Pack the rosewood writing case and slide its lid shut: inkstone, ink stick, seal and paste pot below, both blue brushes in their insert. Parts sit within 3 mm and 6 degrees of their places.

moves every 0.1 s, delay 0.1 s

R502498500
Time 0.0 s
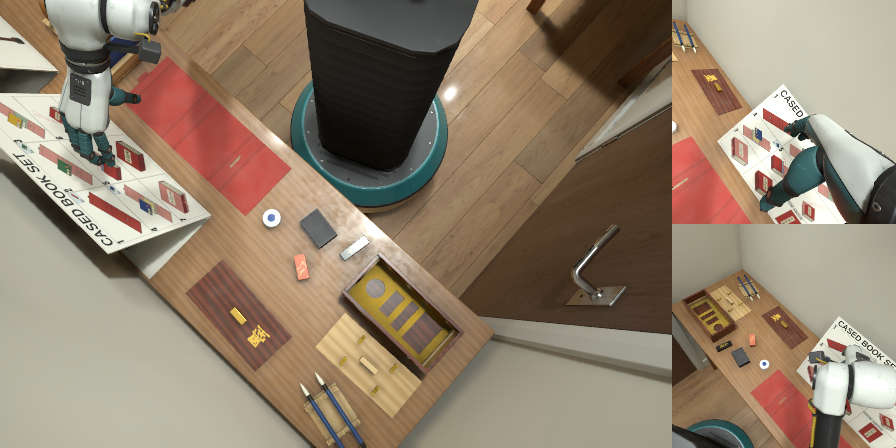C581 R410698323500600500466500406096t515488623i521606624m504606625r487607622l472604602e430705402

Rm500498500
Ri498500500m500481499r500489501l500498501
Ri496500500m500456485r500458494l502476507
Ri495500500m502444462r502436467l506446496
Rm502458456r503448447l507438468
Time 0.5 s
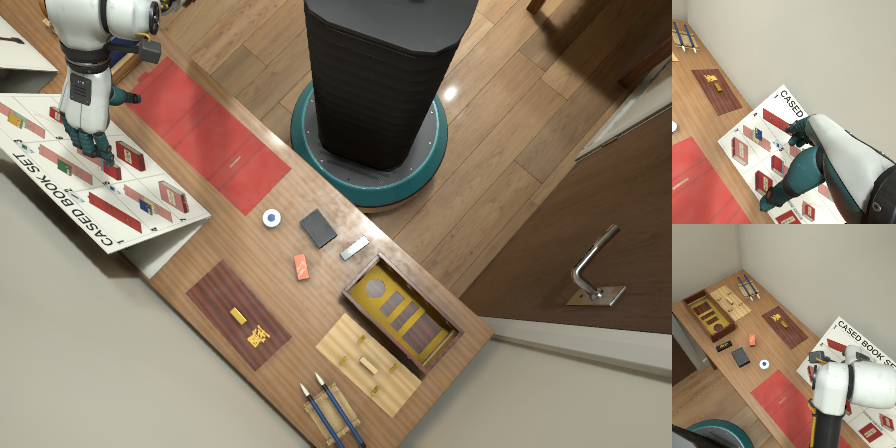C581 R410698323500600500466500406087t515488623i518605624m504574618r487579621l473590608e430705402

Ri498500500m502481468r502475456l504461454
Rl502488462
Rm500498493
Rm500500495r500501495l501500494
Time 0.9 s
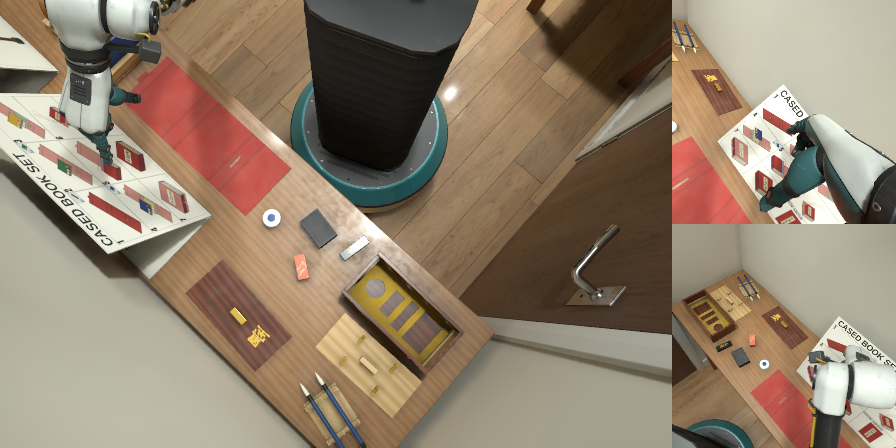C581 R410698323500600500466500406072t515488623i516605624m506544579r490539571l478539565e430705402

Rr500500498l500500498 B500503504
Rr500500498 B499509515
Rr500500498 B497518529
Rr500500498 B495527542
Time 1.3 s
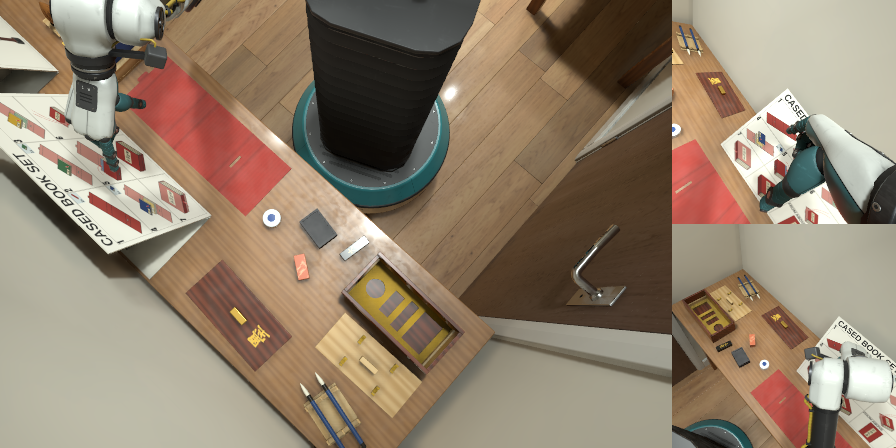C581 R414698319500600500469500405072t515488623i516605624m506544574r490539568l479539560e432705400

B494535553
Rr500501499 B492541562
R502498500 B491544568
B491546572
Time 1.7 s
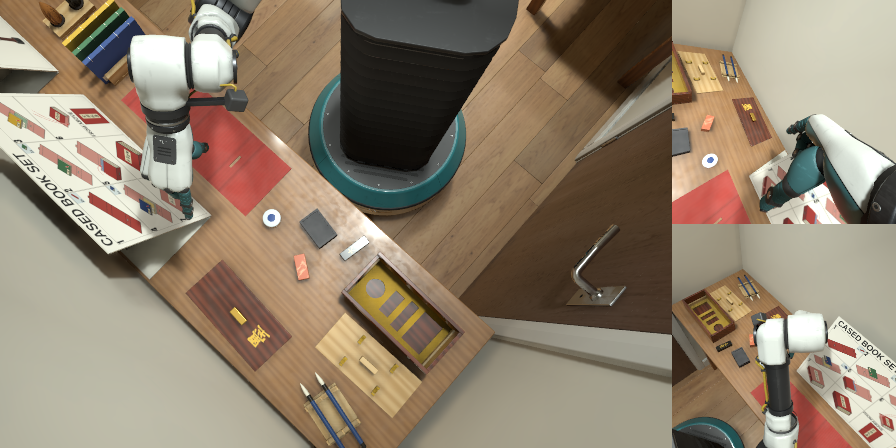C581 R448698298500600500485500401072t515488623i516605624m506544574r490540566l478539560e449705382

B491545571
B491543568
B492539562
B494532551
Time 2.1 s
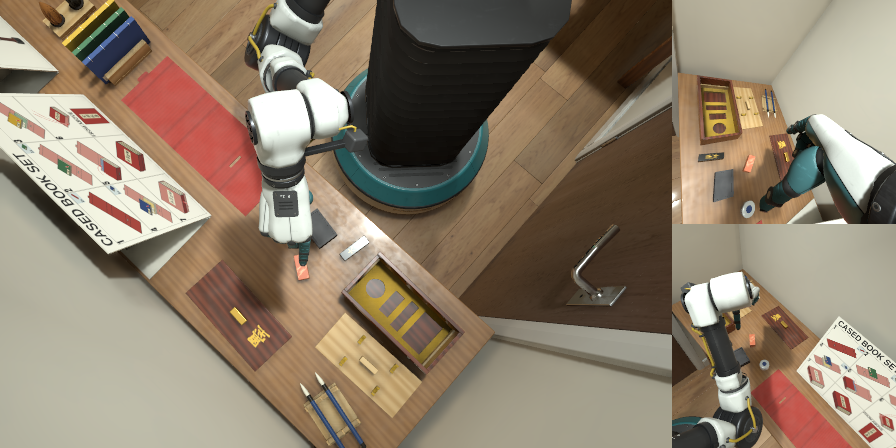C581 R492698281500600500507500400072t515488623i516605624m506544574r490540566l478539560e475704364

B495525540
B497517527
B499508513
hold
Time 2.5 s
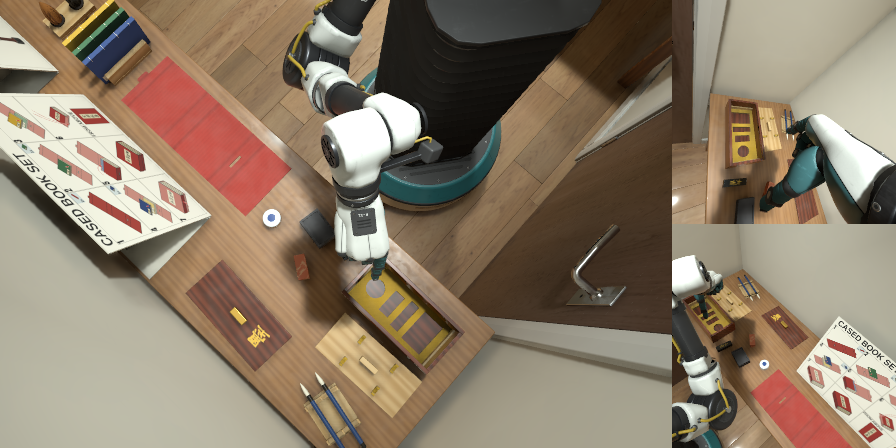C581 R515698277500600500517500401072t515488623i516605624m506544574r490540566l478539560e491704356

hold
hold
hold
hold
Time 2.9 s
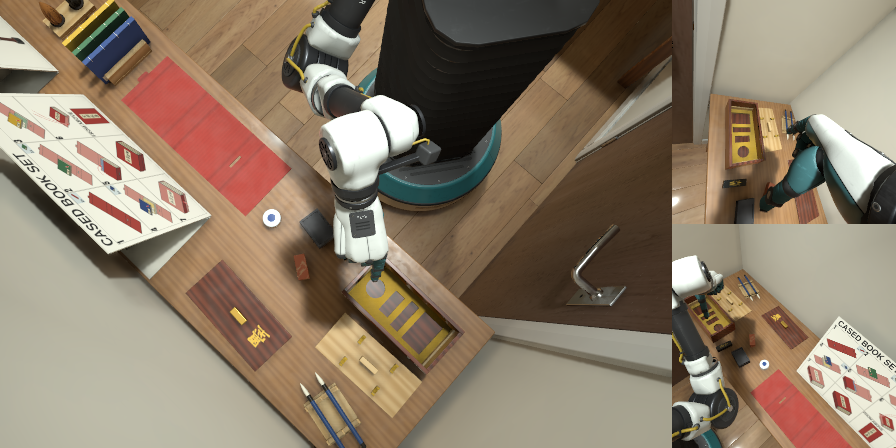C581 R514698276500600500517500402072t515488623i516605624m506544574r490540566l478539560e492704355

hold
hold
hold
hold
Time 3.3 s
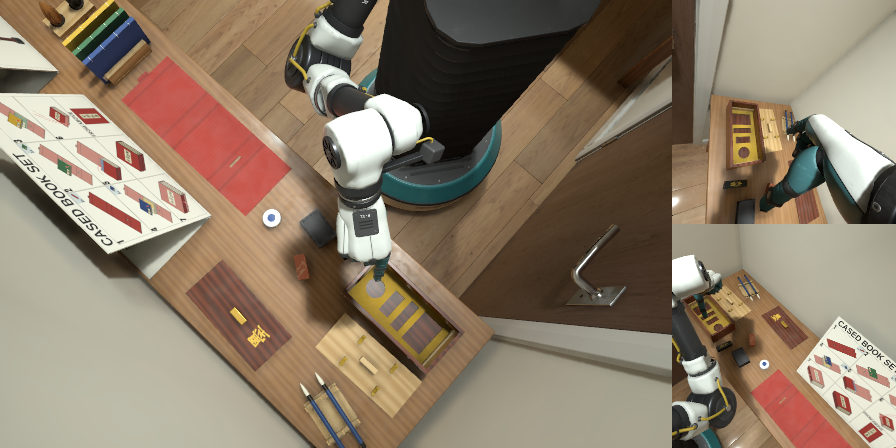C581 R515698276500600500517500402072t515488623i516605624m506544574r490540566l478539560e493705355

hold
R501505503498498503500t500509501i499491501
R501513505495495507500t500512501i499489501
R500523507493492510500t500513501i500487501
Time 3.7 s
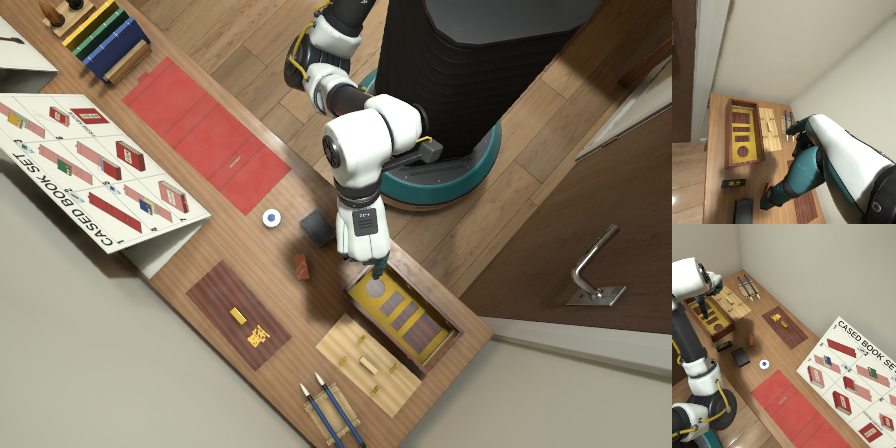C581 R515700277497600498519499402065t515492624i515600625m506544574r490540566l478539560e493705356

R499530508492490512500t500512500i500487500
R499534509491490513500t500513500i500487500
R499535509491490514500t500513500i500488500
R499536509491490514500t500512500i500487500
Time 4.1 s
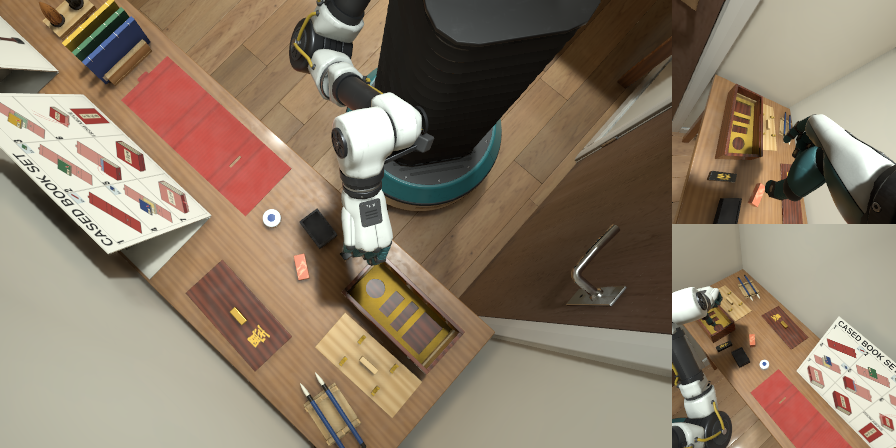C581 R513713279481597485533492406040t515508624i515584625m506544574r490540566l478539560e494713369

R499537508491490513500t500510500i500495500
R498539508491490513500t500502500i500495500
R498540509491490514500t500502500i500497500
R498541508491490513500t500502500
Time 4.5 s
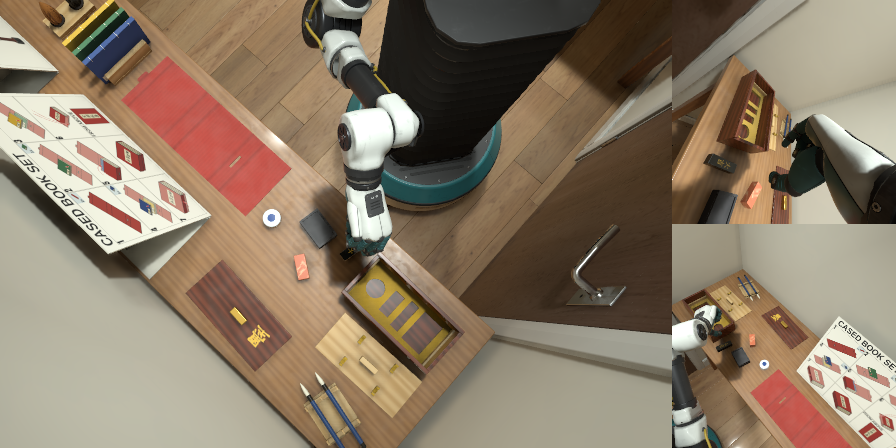C581 R512727282468590471547488413026t515518624i515576625m506544574r490540566l478539560e498720386

R498542508491490513500t501510498i501490498m500500499r500500499l501500499
R498545508491490513500t500502500i500499500m501500500r500500501l501500500
R498547508491491513500t500512498i501488498m500500499r500500499l500500499
R499540506493493510500t499497501i499504501m500500501r500500501l500500501
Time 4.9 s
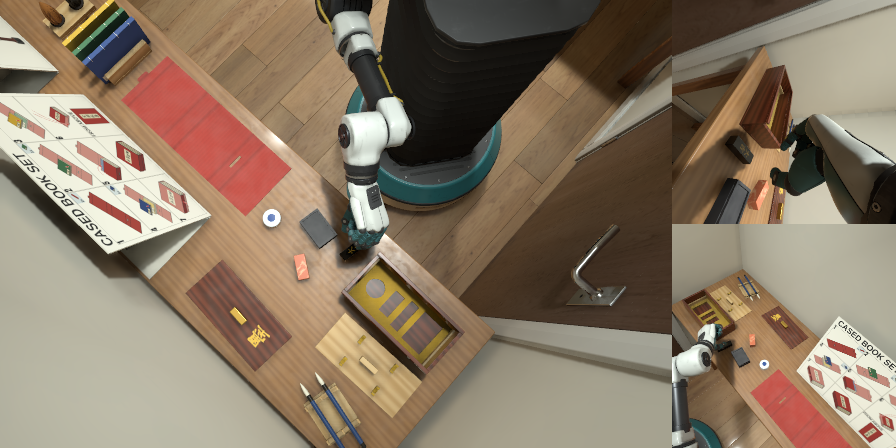C581 R509748285456576452563488423018t516523624i516570625m506543574r490540566l479539559e504722401

R500529504496495506500
R500515501
hold
R501499500499500500500
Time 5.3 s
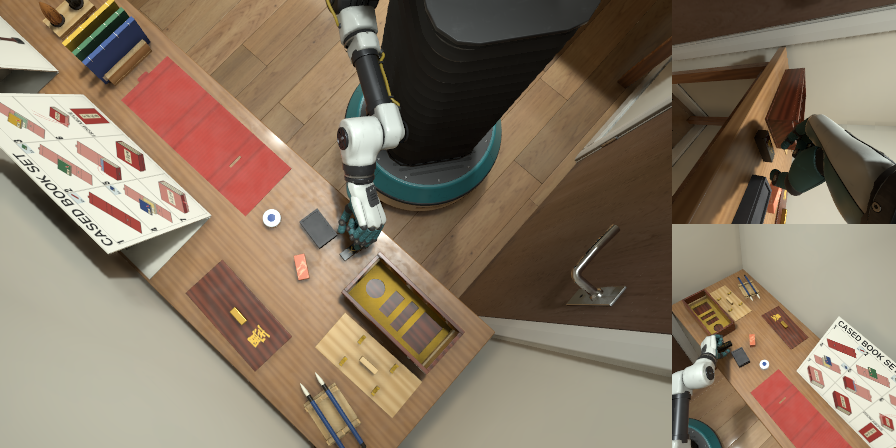C581 R509758286454570446568489428021t515521624i515572625m506543574r490540566l479539560e508723407

Rl500500499
hold
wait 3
R502498499
R502497499
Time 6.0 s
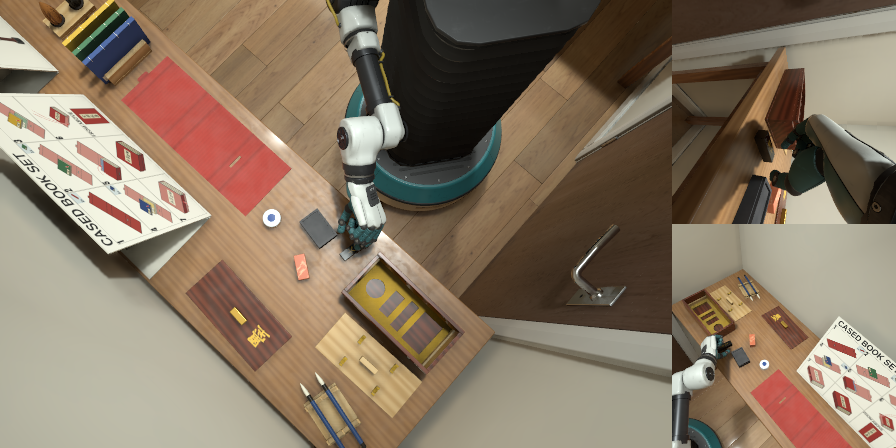C581 R509758286454570445568489428022t515521624i515572625m506543574r490540566l478539559e508723408

hold
hold
hold
R500506498503502502500
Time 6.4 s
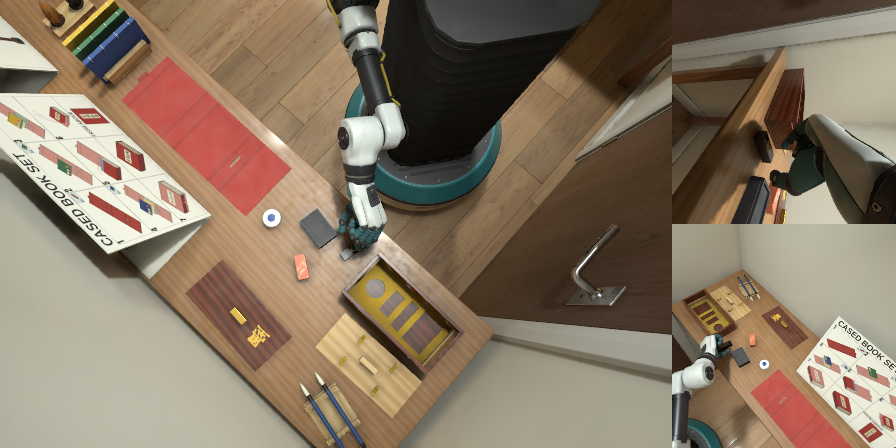C581 R509758286454570445568489428022t515521624i515572625m506543574r490540566l478539559e509723407

R500513497504503503500
R501513497503502502500
R501508499
hold
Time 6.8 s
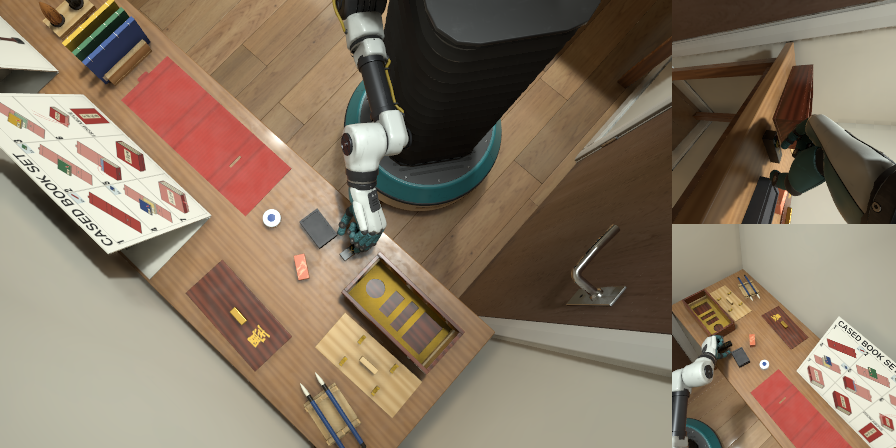C581 R509763285450570449567493426022t515521624i515572625m506543574r490540566l478539559e512725405

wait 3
R501500500
hold
R500500502t501498500
R499500504
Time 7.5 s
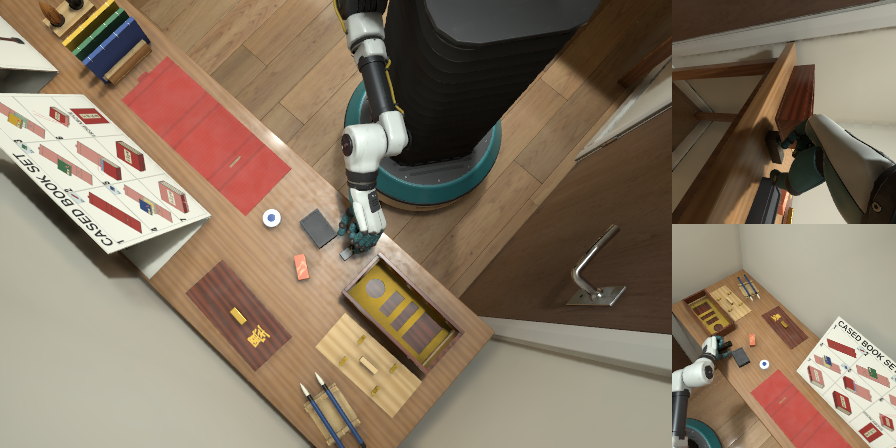C581 R509763285450570449567493426022t515522624i515573625m506543574r490540566l478539559e512725405

R498500506
R497500507t500499500
R497499506i501499500
R498499505t500501500
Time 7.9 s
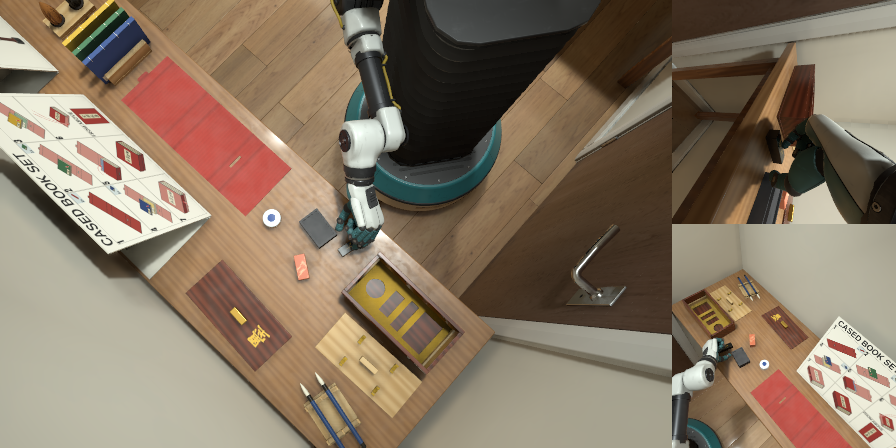C581 R508763287451570449567493426024t515520624i514574625m506543574r490540566l478539559e511724407

R499496503
R500493501501501500500i501498500
R502492497504501498500
R504491494506501495500i500499500
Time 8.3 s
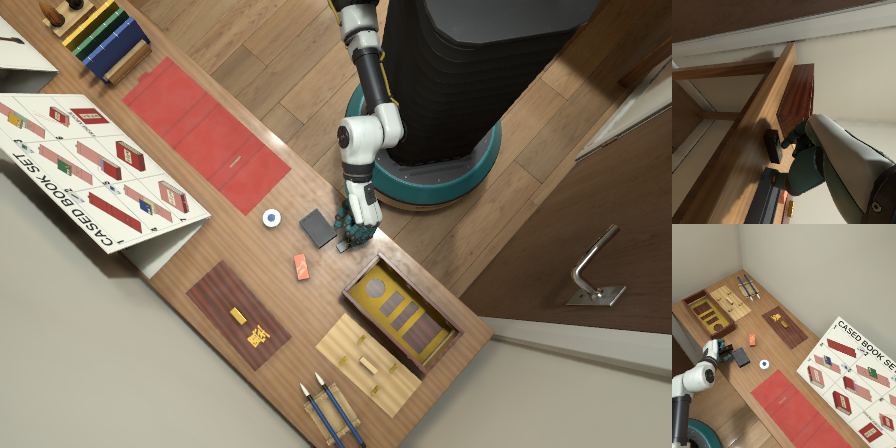C581 R507762289450571450566494425023t516521624i516573625m506543574r490540566l478539559e509723409

R504492493508502494500i499500500
R504493493508502494500
R504495493508502493500
R504496493508502493500
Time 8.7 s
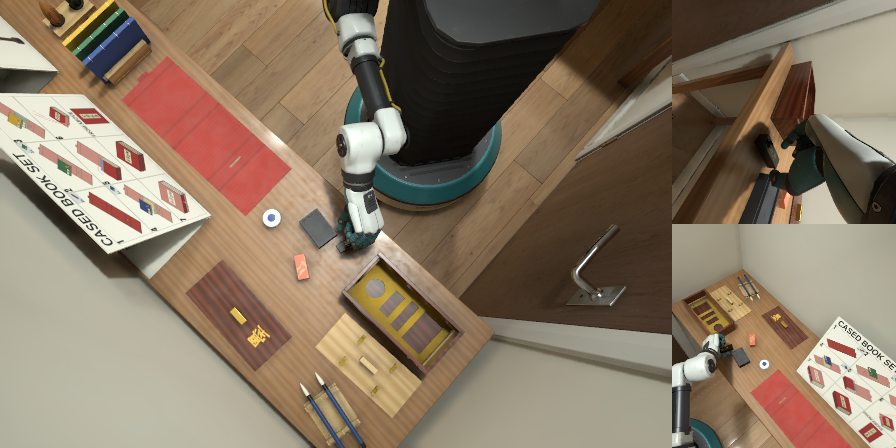C581 R508760287456580460564497423022t516521624i515572626m506543574r490540566l478539559e508723403

R503497493508502493500
R503497494508501494500
R502497496
R502498498502500499500
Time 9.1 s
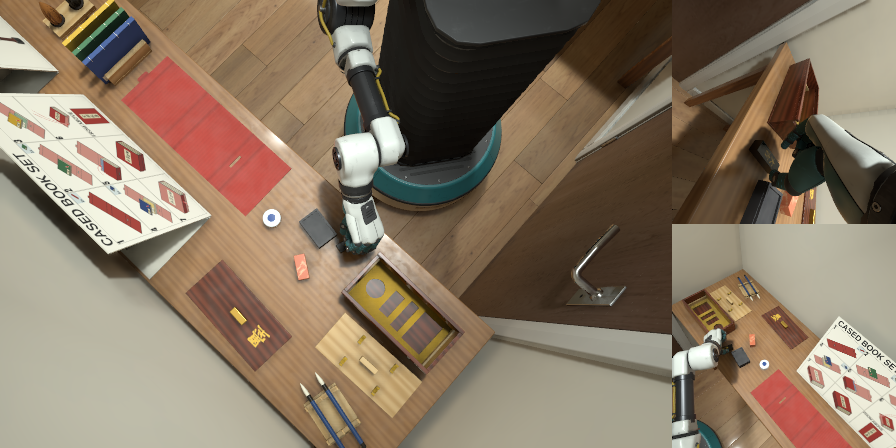C581 R510759284463588470562500422022t516521624i515572626m506543574r490540566l478539559e505723395

hold
R501499501
hold
R501503501500503500500t500505500i500494500
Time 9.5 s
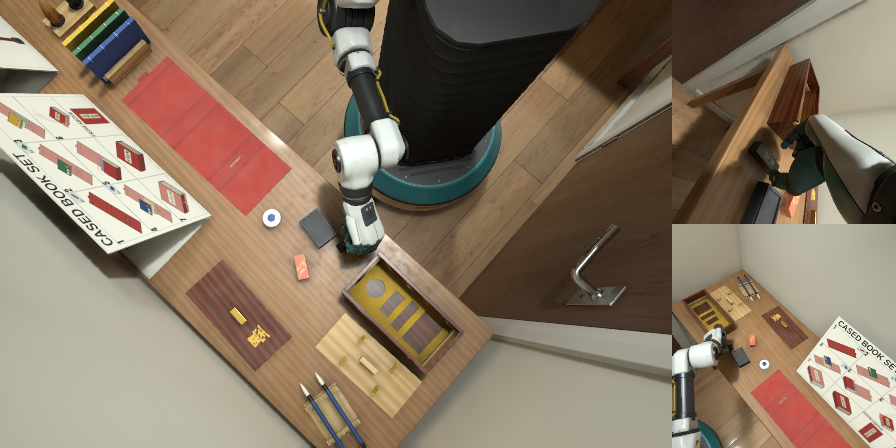C581 R510759284463588471562500422022t516521624i515572626m506543574r490540566l478539559e505723394

R501509503500508500500
R501513504500508500500i500494500
R501511502t499504500i500494500
R500507500t499504500i500494500
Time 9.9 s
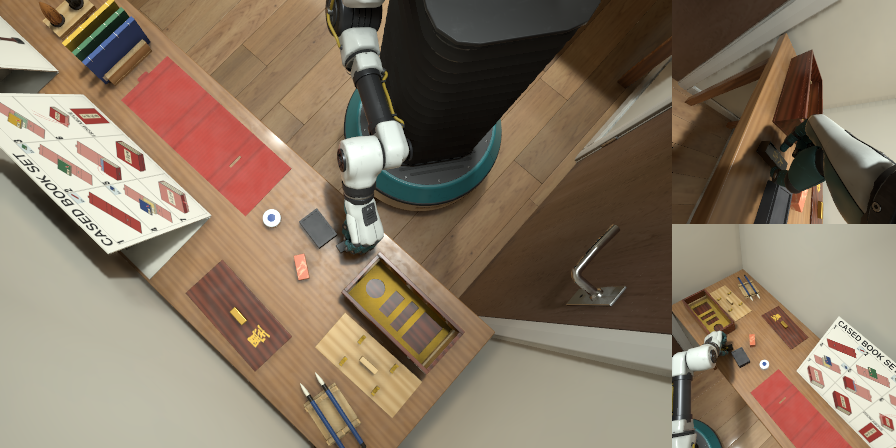C581 R510764285461588474555500417015t516526624i515567626m506543574r490540566l478539559e509724395

R500503500t499504500i500494500
Rt500504500i501494500
Rt500504500i500498500
Rt501505499i501493498m500500499r500500499
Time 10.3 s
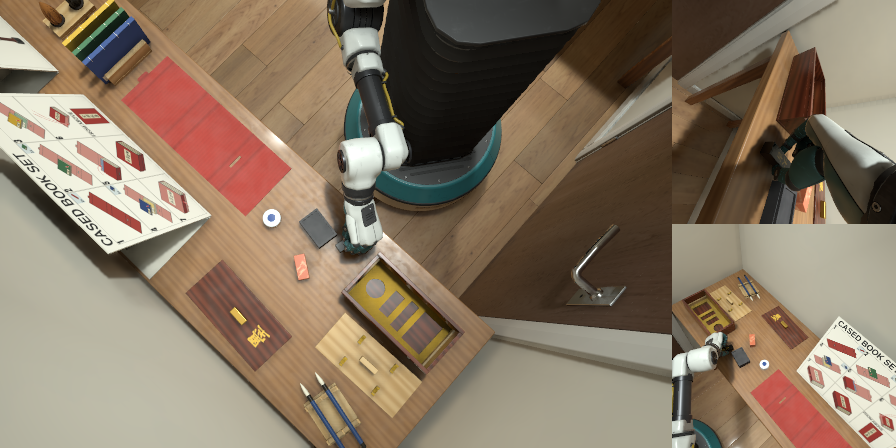C581 R509765285461588474555500417008t515529625i515561626m506543574r490540566l478539559e510725396

R501499500500501500500t501512496i502487495m500500497r500500497l501500498
Rt502517494i503482493
Rm500500497r500500497l501501497
Rt502518495i503483494m500500497r500500497
R501496500m500500497r500500497l501500498
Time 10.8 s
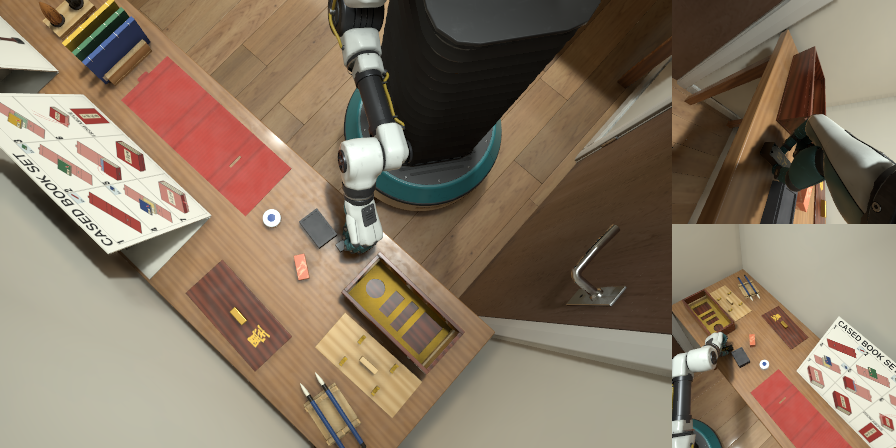C581 R509765285461588474554500416007t515530624i516559625m506544571r490540563l479540557e510725396

R501486500m500500497r500500497l500500498
R502473499500499500500
R506461493m500500497r500500497l500500498
R510454486500498500500
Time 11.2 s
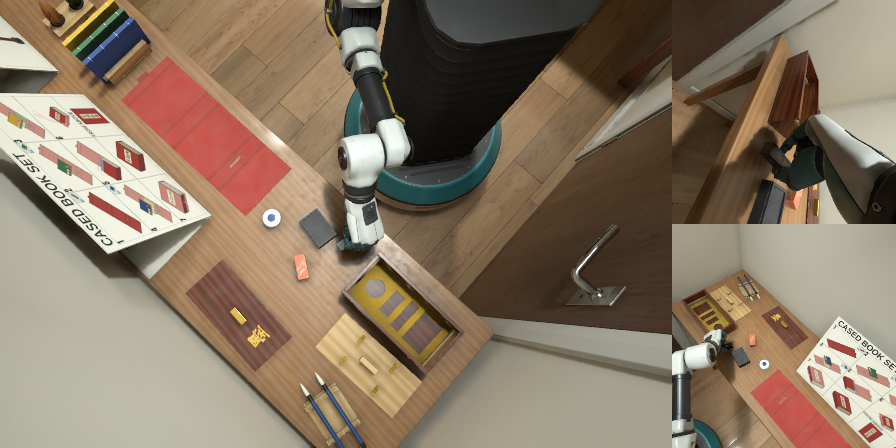C581 R510758285461588474555500417007t515530624i516560626m506544568r490540560l479540554e509724395

R517458477500496500500m500500497r500501497l500501498
R523467469500495500500
R528478463500494500500m500500497l500501498
R529488460500494500500
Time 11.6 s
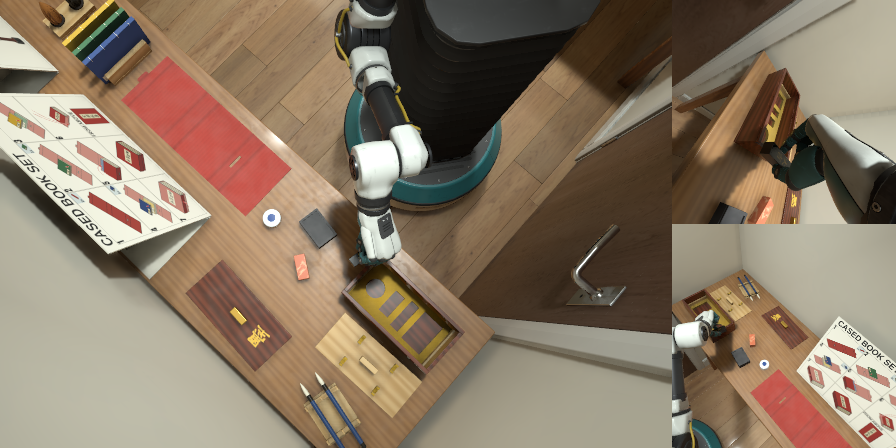C581 R518743274463588471560499420007t515530624i516560626m507544565r490541557l478541552e514724382

R530496458500493500500m500501498r500501499l500501499
R530501458500493500500
R530505459500493500500
R529509461500494500500r499502499
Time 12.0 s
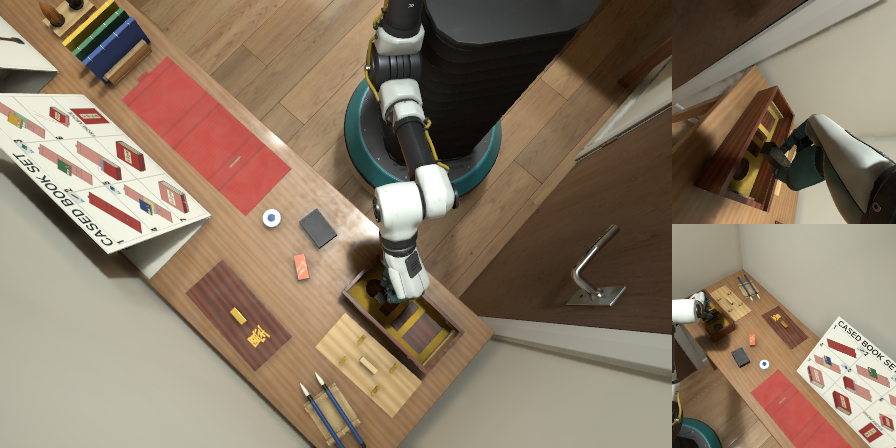C581 R530742256466589469567500426007t515530624i516560626m507545563r490542556l478542551e529722365

R523510470499495500500
R516509479499497500500
R508505490499498500500
hold
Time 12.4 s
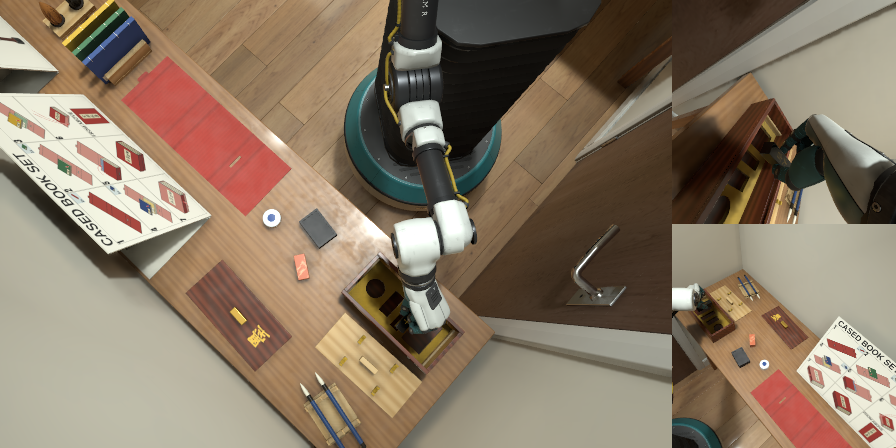C581 R539747244468589467572500431007t515530624i516560626m507545563r490543556l478542551e537716353

R500499502
hold
hold
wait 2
R500498502
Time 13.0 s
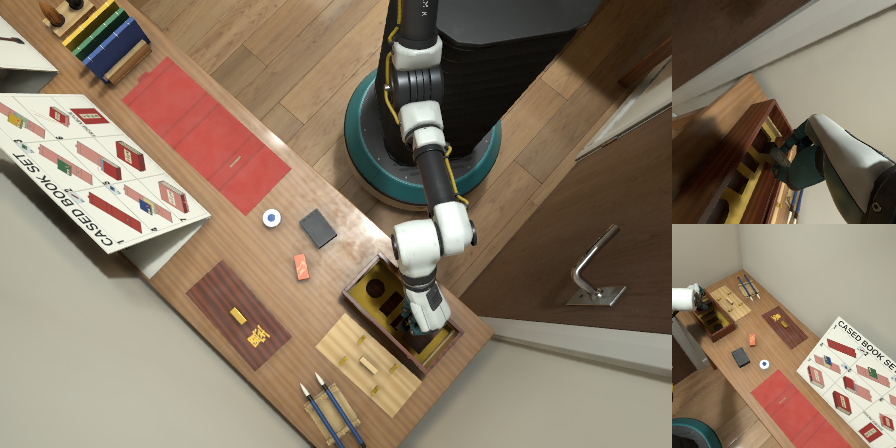C581 R539747244468588466572500431007t515530624i516560626m507545563r490543556l478542551e537716353

hold
hold
hold
R500505502498500496500
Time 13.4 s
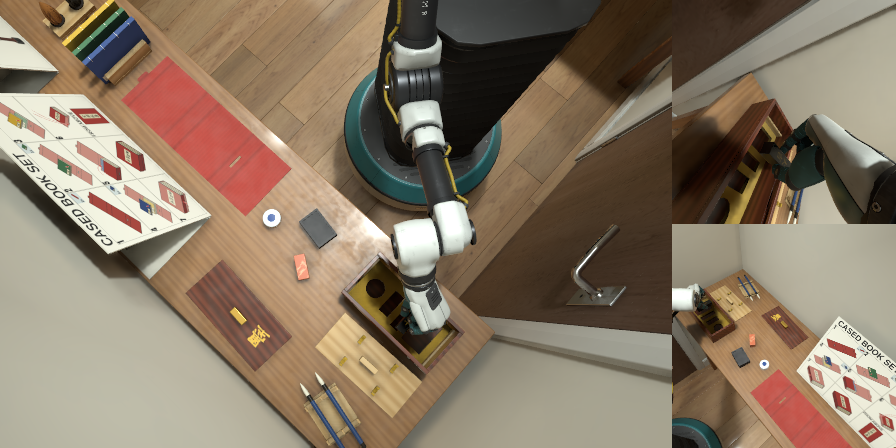C581 R539747244468588466572500431007t515530624i516560626m507545563r490543556l478542551e537716353

R500513503497500491500
R499517504496500489500
R499516504496500489500
R498513503496501490500
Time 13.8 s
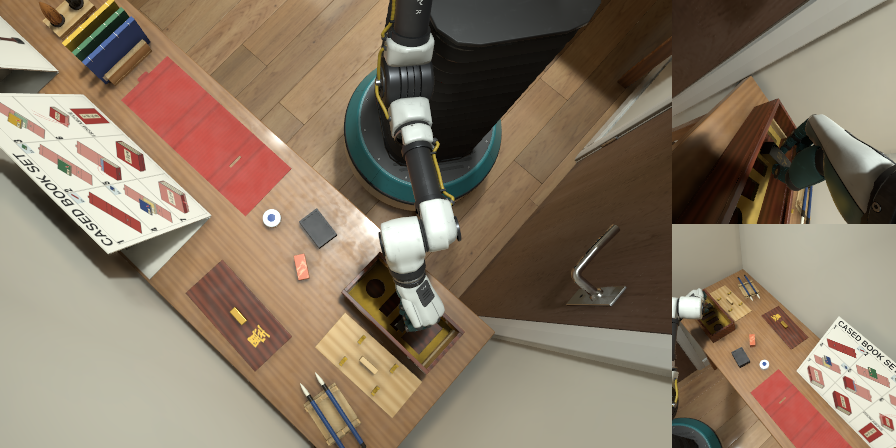C581 R539753245479590463572488431007t515530624i516560626m507545563r490543556l478542551e533718356

R498510503496501490500t503517495
R498508503496501489500
R498507503496501490500
R499507502498501494500
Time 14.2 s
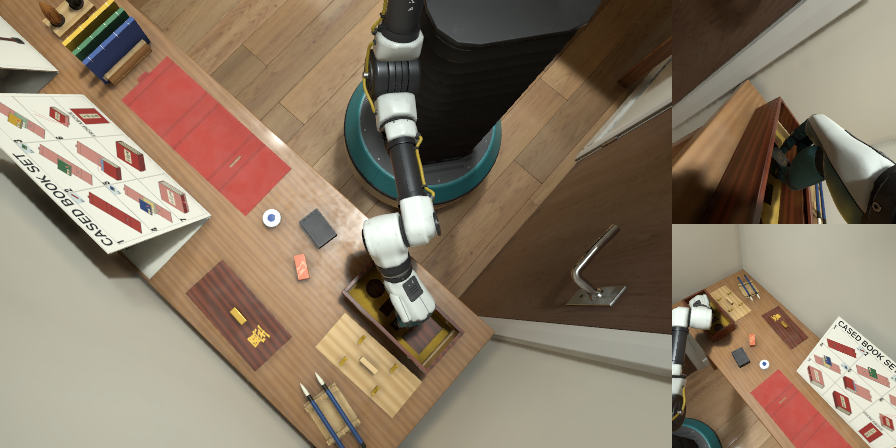C581 R539758245490591459568476431007t515530624i516560626m507545563r490543556l478542551e527720360

R500508501499500498500
R499505498498500501500
R498502498497500503500
R500501500494500506500
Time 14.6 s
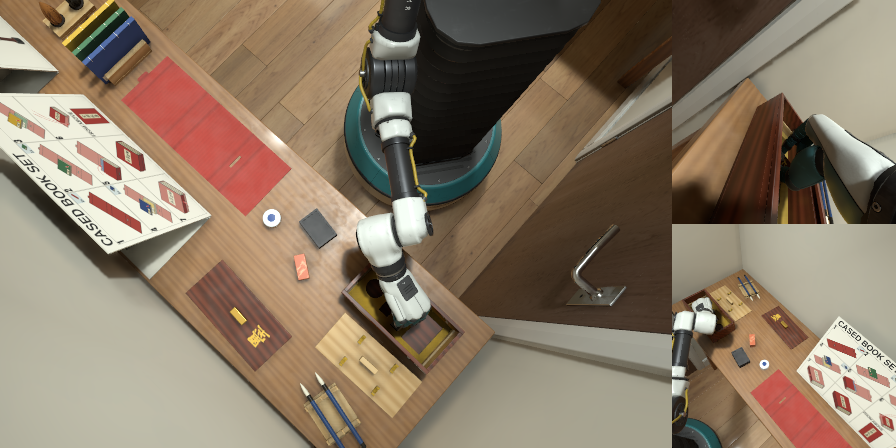C581 R538761245494589456567471431007t516530624i516560626m507545563r490543556l478542551e526720361

R502502504492500508500
R501502506494500506500
R498501505498500504500
R499501502505500507500
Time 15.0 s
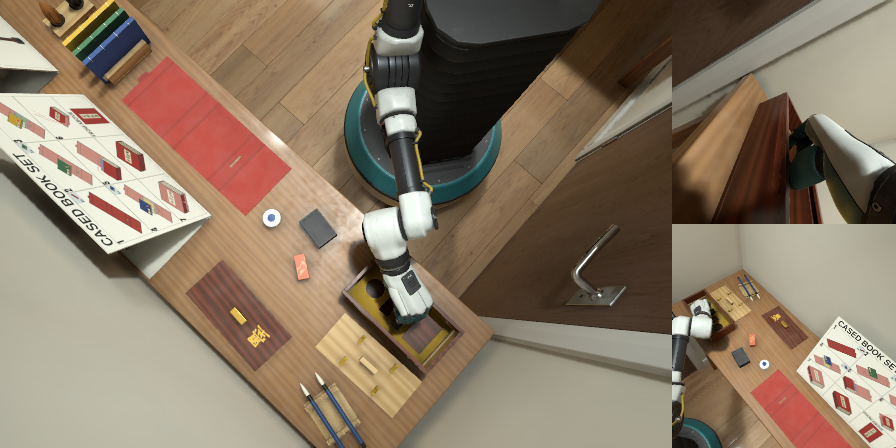C581 R537761246487584448569470434007t515531624i516560626m507545563r490543556l478542551e528721364

R503501499511500511500
R505502498514500514500
R505502498514500514500
R505501499509500509500
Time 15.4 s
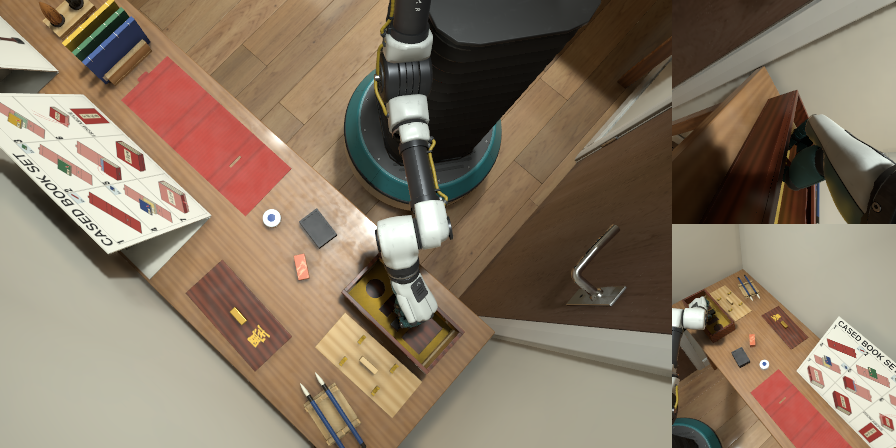C581 R538762245473588461572492432007t515531624i516561626m507545563r490543556l478542551e533720359

R504500500
hold
hold
R502500501t501508498i501491497
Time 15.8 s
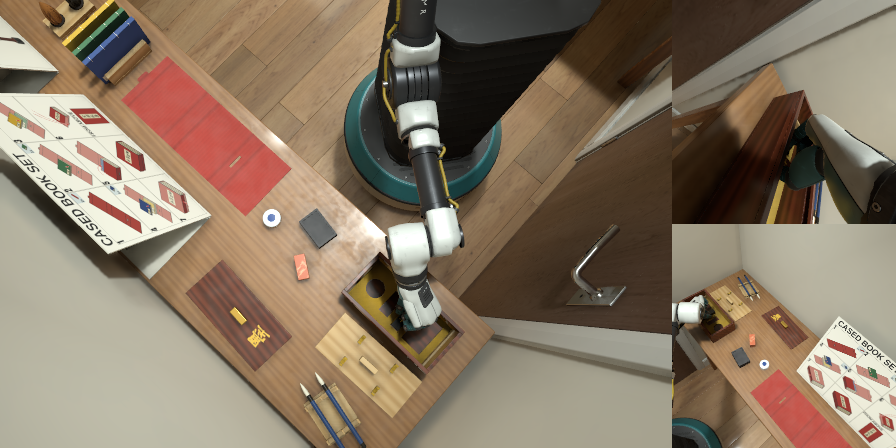C581 R538763245468588465573499431007t515531624i516560626m507545563r490543556l478542551e537718355

Rt500499500i500499500
Rt500498500i500502500
R501499502t500496500i499505500
R501496502t500494500i499510500m500500502r500499502l500499501
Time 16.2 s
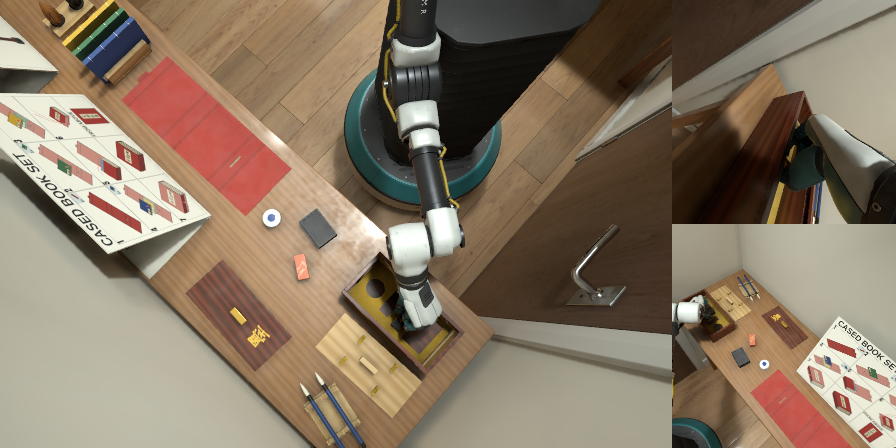C581 R538763245468588465573500431010t515528625i515561626m507545563r490543556l478542551e537717355

R501491501t501494500i500510500m500497504r501496504l501497503
R500483500500500500500t500497500i500506500m500500505r500499505l500499504
R500475500t500501500i500501500m500498508r500499503l501499503
R501468501i500498500m500500506r500501505l500501504
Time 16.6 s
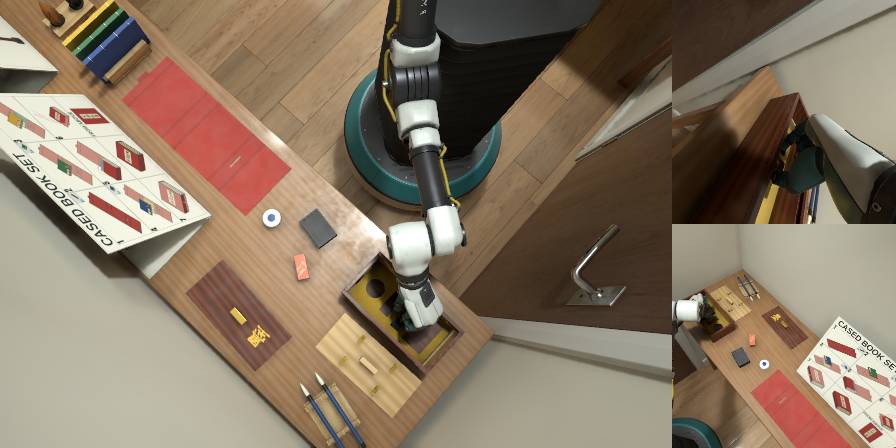C581 R538759245468588466573500431019t515523625i515571626m507544567r490541560l478540554e537718356

R501465501m500500506l501499504
R501466501m500500502l501499504
R500472501m500501502r500500502
R500483501
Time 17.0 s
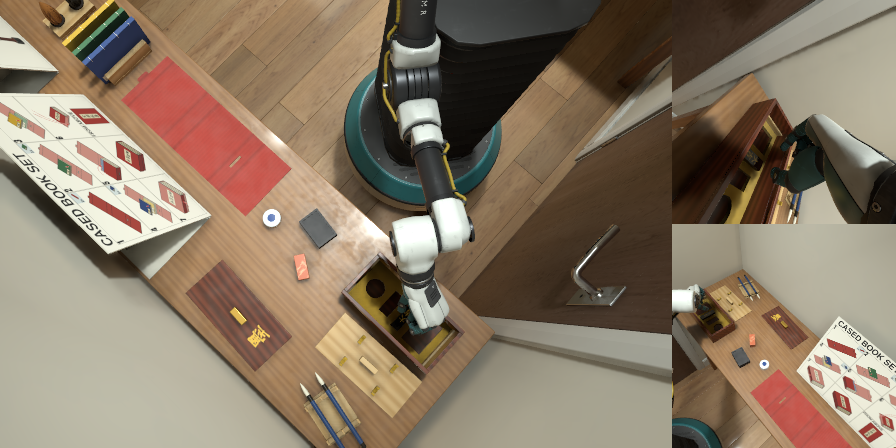C581 R539746245468588466573500431016t515525625i515569626m507543573r490541564l479539559e537717354

Rr500499501
Rr500499501
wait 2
Rt500506500i502504500
Ri502508501
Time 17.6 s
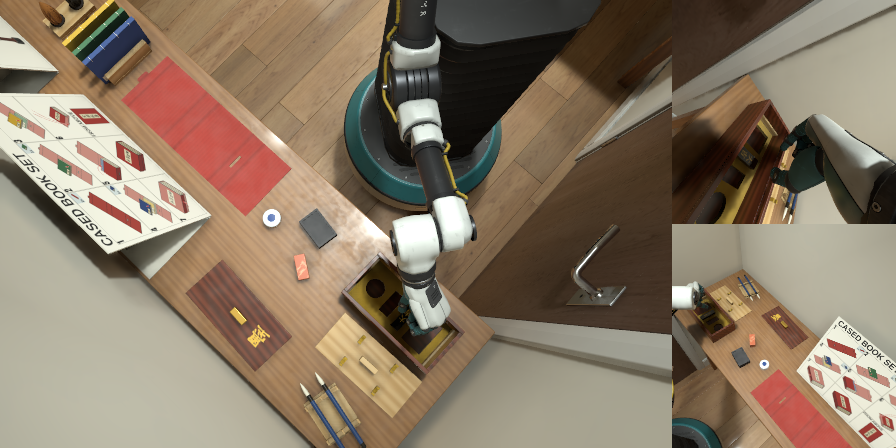C581 R538743245468588466573500431017t515525625i515569626m507544574r490540566l479539559e536716353

Ri502508501
Ri502508501
Ri503508501
Ri503508500
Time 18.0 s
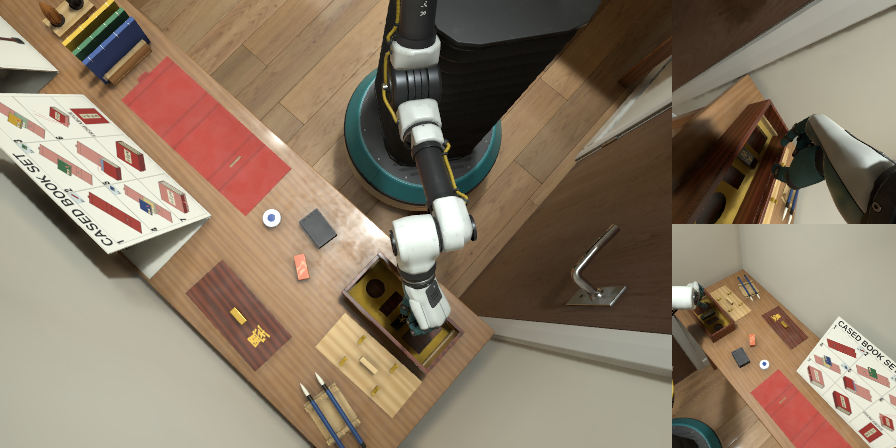C581 R538743245468588466573500431016t515530625i518579627m507544574r490540566l479539559e536716353

Ri502508500
Ri501508500
Ri501508499
Ri500508499
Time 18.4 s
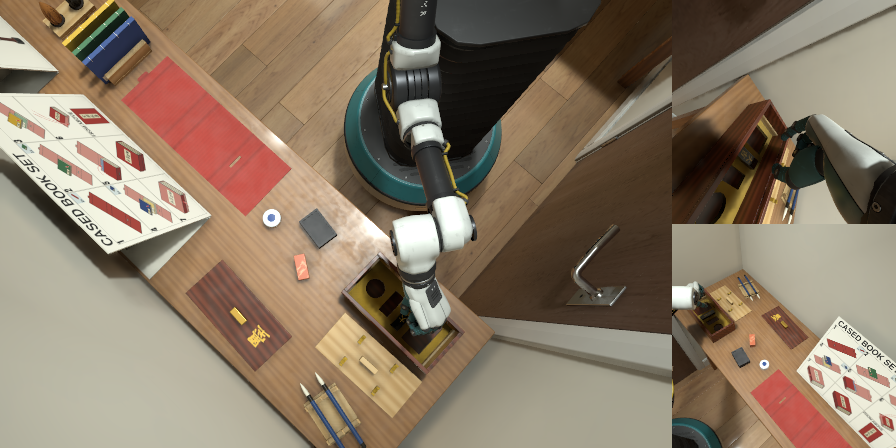C581 R538743245468588466573500431021t515530625i520589627m507544574r490540566l479539559e536716353

Ri500508499
hold
Ri500505499
R498498504500498500500i500505499
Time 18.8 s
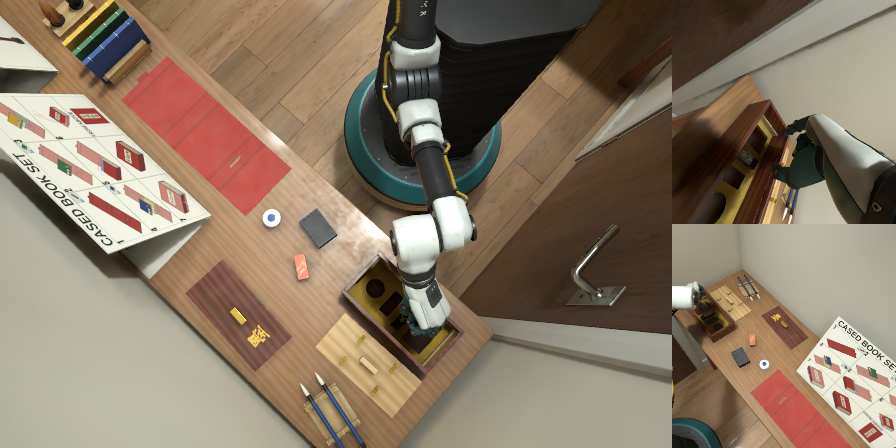C581 R538743245468588466573500431026t515530625i521598626m507544574r490540566l479539559e536716353

R492498509500493500500i500505499
R484498515501488500500i500504499
R478499519501484500500i501505498
R476500521501481500500i501505498
